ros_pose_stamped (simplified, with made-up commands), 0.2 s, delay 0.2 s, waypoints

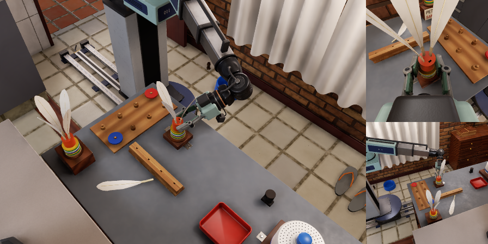R 605 -428 83, -39 -80 -46, -90 44 0, 35. Base. Camera 1089 -887 915, -45 44 -78, 70 72 1
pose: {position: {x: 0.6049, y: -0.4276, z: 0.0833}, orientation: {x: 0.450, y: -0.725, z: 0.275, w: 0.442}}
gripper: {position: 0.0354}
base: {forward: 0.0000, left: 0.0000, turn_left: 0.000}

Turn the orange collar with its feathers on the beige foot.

pose: {position: {x: 0.6070, y: -0.4282, z: 0.0833}, orientation: {x: 0.375, y: -0.767, z: 0.230, w: 0.467}}
gripper: {position: 0.0338}
base: {forward: -0.0006, left: 0.0000, turn_left: 0.000}
